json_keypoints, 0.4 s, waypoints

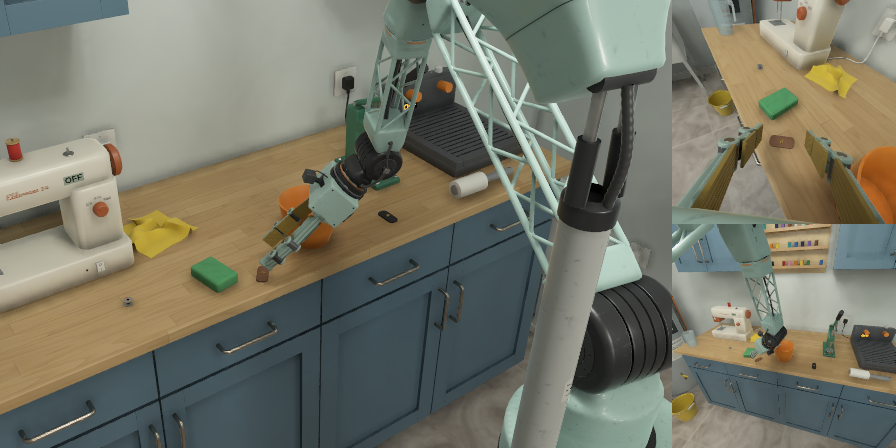R 863 29 76, 41 55 -73, 80 -60 0, 83. Camera -395 814 1093, 67 -51 -54, -60 -80 2
{"arm": {"points": [814.1, -36.2, 164.0, 821.5, 60.2, 76.2, 904.0, -1.7, 75.8]}}

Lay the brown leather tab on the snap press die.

{"arm": {"points": [824.4, -20.8, 116.3, 832.6, 75.4, 28.4, 914.8, 13.2, 28.4]}}
